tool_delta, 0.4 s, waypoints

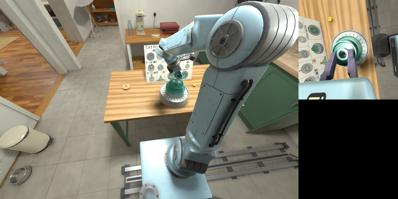R 188 389 486, 57 82 7, 13 0 -99, 28. Base. Camera 1491, 0 80 60, 100 0 0

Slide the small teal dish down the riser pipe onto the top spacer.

R498498500500500500491 B500499500
